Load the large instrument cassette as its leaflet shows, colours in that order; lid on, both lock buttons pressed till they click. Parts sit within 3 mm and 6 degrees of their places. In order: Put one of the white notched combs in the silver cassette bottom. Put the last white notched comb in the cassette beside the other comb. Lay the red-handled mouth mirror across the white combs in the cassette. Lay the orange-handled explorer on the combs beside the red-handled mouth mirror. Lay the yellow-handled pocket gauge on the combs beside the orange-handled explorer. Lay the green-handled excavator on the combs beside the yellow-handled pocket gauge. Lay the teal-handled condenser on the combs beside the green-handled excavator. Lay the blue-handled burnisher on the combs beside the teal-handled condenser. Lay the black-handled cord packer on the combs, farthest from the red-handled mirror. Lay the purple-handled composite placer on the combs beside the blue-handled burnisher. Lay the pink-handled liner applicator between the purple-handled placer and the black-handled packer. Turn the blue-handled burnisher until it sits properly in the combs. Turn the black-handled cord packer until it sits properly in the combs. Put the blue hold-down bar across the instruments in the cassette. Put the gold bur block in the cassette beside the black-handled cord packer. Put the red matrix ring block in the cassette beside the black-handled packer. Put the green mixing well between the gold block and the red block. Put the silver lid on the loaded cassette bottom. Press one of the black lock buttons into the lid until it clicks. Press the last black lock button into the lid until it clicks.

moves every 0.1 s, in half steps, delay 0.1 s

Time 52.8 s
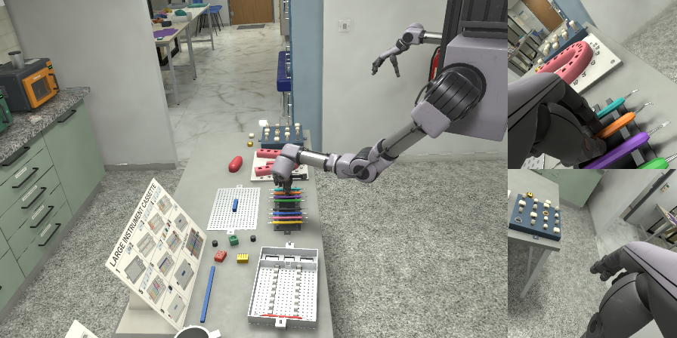C530 R645655726500600500419500558096t515488623i526605624m505606625r484606622l460602603e719610652 L514731596500599510494510401007t515464625i521443626m505442625r489460566l473462559e574664526

Lr500500497
Lr500500497l500500498
hold
L500498500r500500497l500500498
L500484500
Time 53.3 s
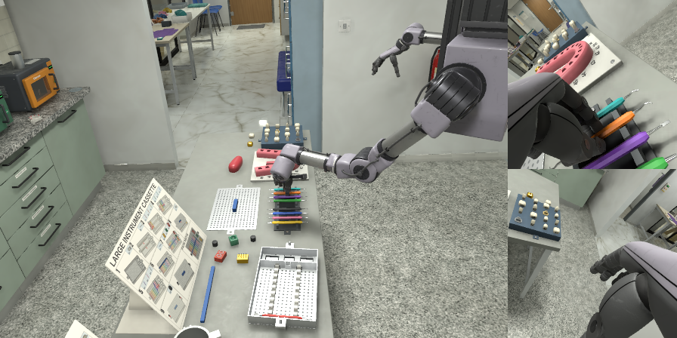C530 R645655726500600500419500558096t515488623i526605624m505606625r484606622l460602603e719609652 L514731596500599510494510401006t515463625i521443626m505443625r489460561l473462555e574664526

L499468497r500499497l500499498
L496448481
L495440457r500499498l500499498
L492460415498502499500
L489486384
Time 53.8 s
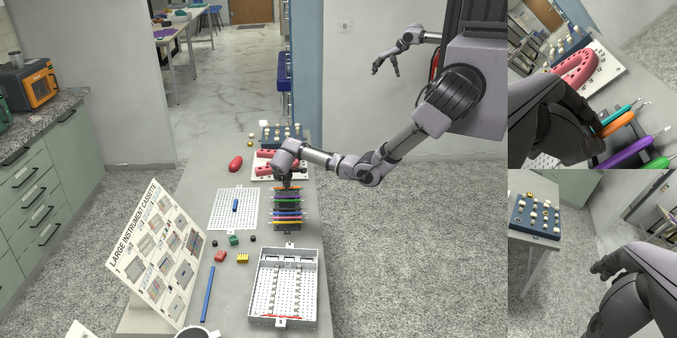C530 R645655726500600500419500558096t515488623i526605624m505606625r484606622l460602603e719609652 L513721592500599510494510401006t515463625i521443626m505443625r488459557l473461553e577668523

L488500365496502499500r500498499l500499499
L488502365496504499500
L488502365
L486502364498504499500
L488500365
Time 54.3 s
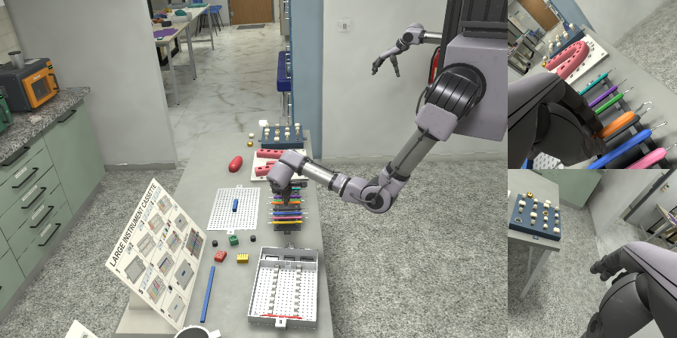C530 R645655726500600500419500558096t515488623i526605624m505606625r484606622l460602603e719609652 L510720559500600508492508401006t515463625i521443626m505443625r488457556l472460551e577675496

L486500364496502499500
L488500365496502499500
L487500366498504499500
L488502365498504499500
L487500366497502501500
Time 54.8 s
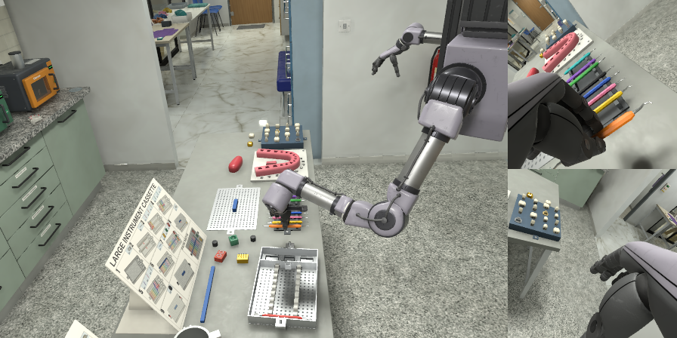C530 R645655726500600500419500558096t515488623i526605624m505606625r484606622l460602603e719609652 L507720524500600506489506401006t515463625i521443626m505443625r488457556l472460551e573669462

L488500369496502500500
L488500369
L487500366498502499500
L487500366498502499500
L487500366496504499500
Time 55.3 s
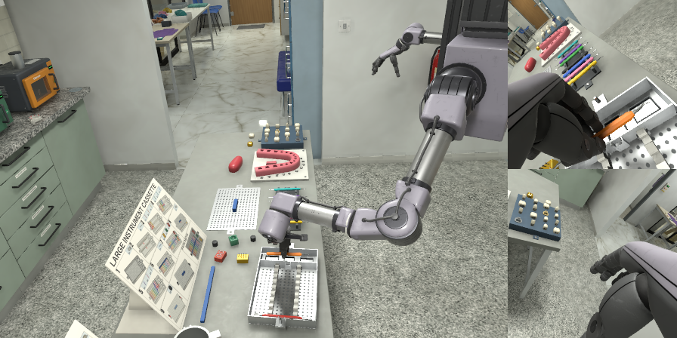C530 R645655726500600500419500558096t515488623i526605624m505606625r484606622l460602603e719609652 L504720489500600503487503401006t515463625i521443626m505443625r488457556l472460551e570650435

L487500366
L487502371497502501500
L490506376496502500500
L492524414
L495538451
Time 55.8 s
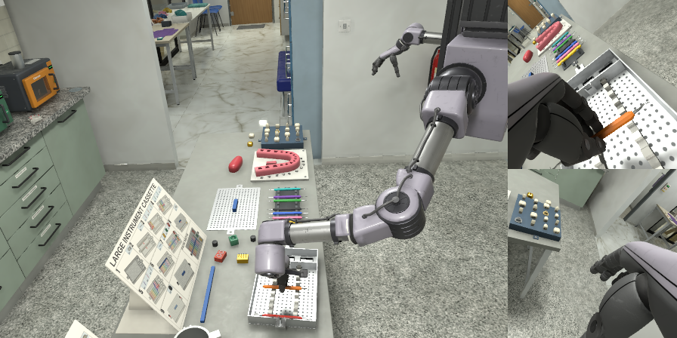C530 R645655726500600500419500558096t515488623i526605624m505606625r484606622l460602603e719609652 L500720455500600501485501401006t515463625i521443626m505443625r488457556l472460551e566637427

L500532483
L500514496
hold
hold
L499514502500502500500
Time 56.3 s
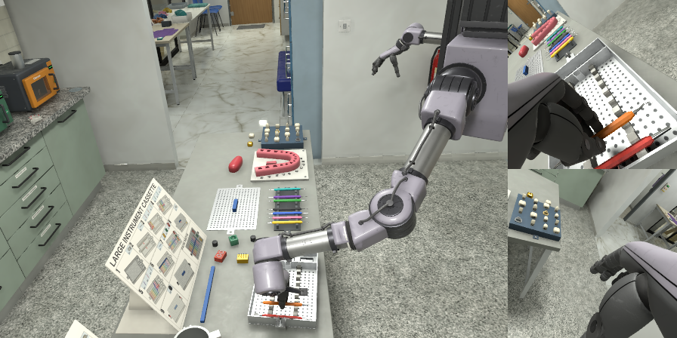C530 R645655726500600500419500558096t515488623i526605624m505606625r484606622l460602603e719609652 L500726448500600500485500401006t515463625i521443626m505443625r488457556l472460551e564642432

L500526500500504500500
L502528501
L501522498
hold
L499504502
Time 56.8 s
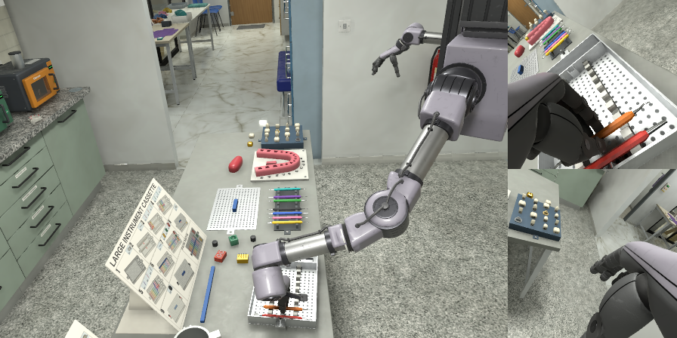C530 R645655726500600500419500558096t515488623i526605624m505606625r484606622l460602603e719610652 L500731448500600501483501401006t515463625i521443626m505443625r488457556l472460551e562646437

hold
hold
L500500500t501492498i500504499m500503499
Lt500497499i500501499m500501499
Lt500501500i500499500m500499500
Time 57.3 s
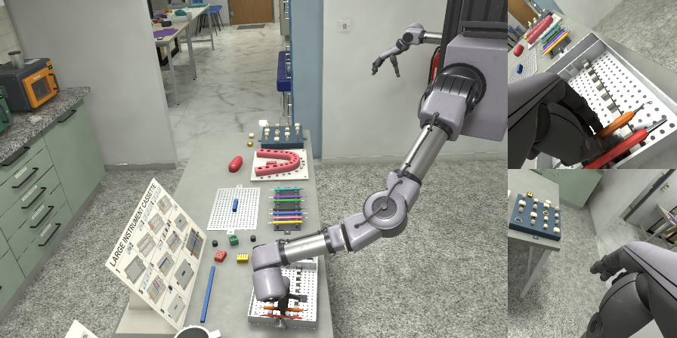C530 R645655726500600500419500558096t515488623i526605624m505606625r484606622l460602603e719610652 L500731448500600500483500401006t515464625i521443626m505442625r488457556l472460551e562646438

hold
Lt500501500i500499500m500499500
Lt500501500i500499500m500499500
Lt500503500i500497500m500497500
hold
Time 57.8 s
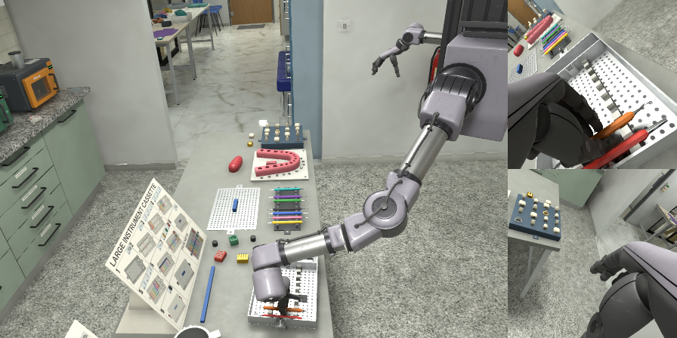C530 R645655726500600500419500558096t515488623i526605624m505606625r484606622l460602603e719609652 L500731448500600500483500401010t515466625i522441626m505441625r488457556l472460551e562646438

Lm500499500
L500500500t500503500
hold
Lt500503500
L500498500t500503500
L500488500
L500472500
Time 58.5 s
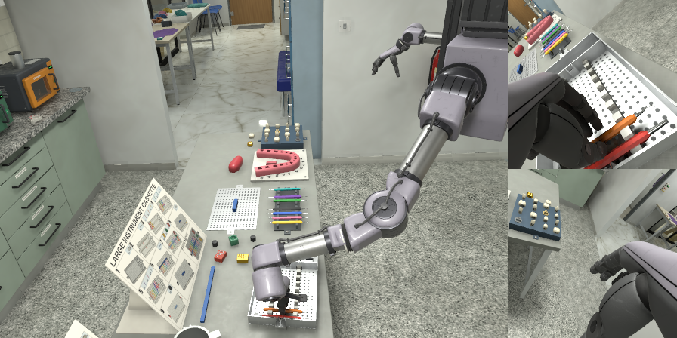C530 R645655726500600500419500558096t515488623i526605624m505606625r484606622l460602603e719610652 L500731448500600500483500401015t515469624i522438626m505439625r488457556l472460551e562646438

L500452506t500499500r500501503l500501502
L501440524t500498500r500502506l500501504
L507456565502498501500r500503507l500501504
L513480606504496500500i500501500r500502506l500501505
L517496629507496498500t500499500r500501504l500501504
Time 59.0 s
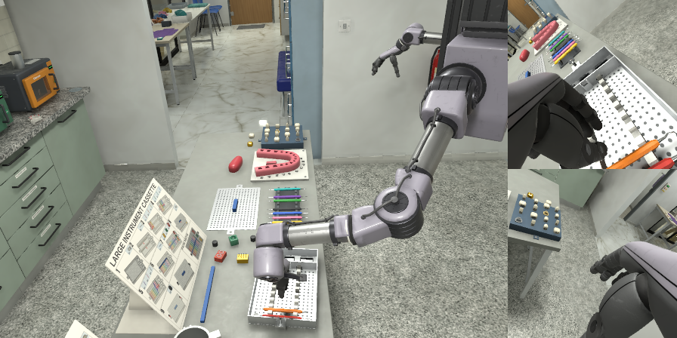C530 R644656726500600500419500558096t515488623i526605624m505606625r484606622l460602603e719609652 L500720457500600500484500401014t515468625i522438626m505439625r489460562l473461555e565638428

L514498630504496500500r500500503l500501503
L512500631504496500500i500500499
L513500627504496500500l500500501
L513500629506496500500
L513500627504496500500
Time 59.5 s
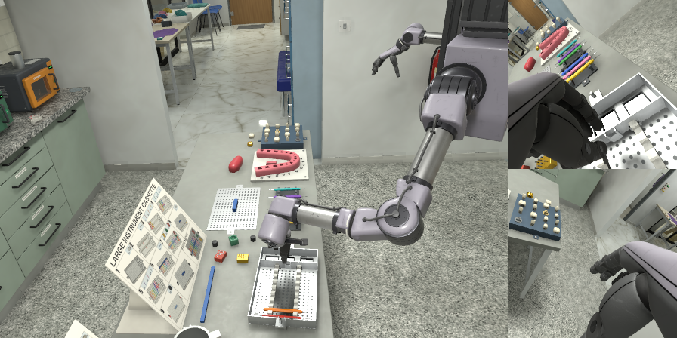C530 R645655726500600500419500558096t515488623i526605624m505606625r484606622l460602603e719610652 L504720491501600504487504401013t515467625i522439625m505439625r489460566l473462559e570650435

L514500632504496500500
L513500629504496500500
L513500629504496500500
L514500625504496501500
L515502623504496501500
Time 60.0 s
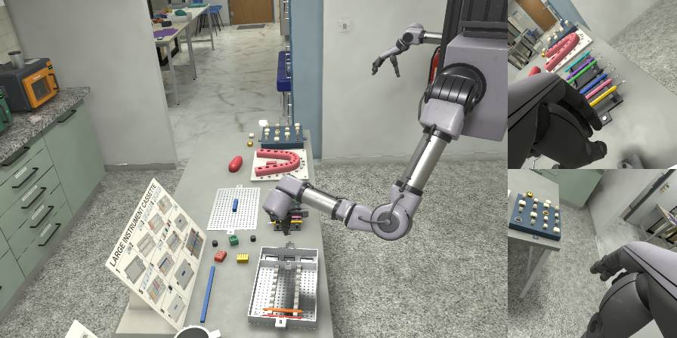C530 R645655726500600500419500558096t515488623i526605624m505606625r484606622l460602603e719610652 L508720525501600508491508401013t515467625i522439625m505439625r489460566l473462559e573668458

L512504614504496501500
L509516589
L505528553
L505524521500500500500
L502510507
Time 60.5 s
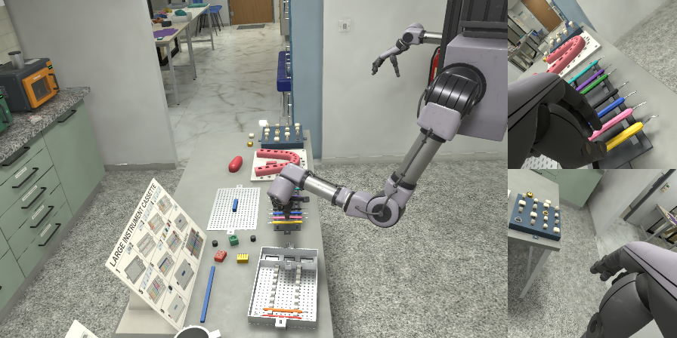C530 R645655726500600500419500558096t515488623i526605624m505606625r484606622l460602603e719609652 L510724547501600510493510401013t515467625i522439625m505439625r489460566l473462559e577675483

hold
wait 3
L498500499
L499500497
L499498497
hold
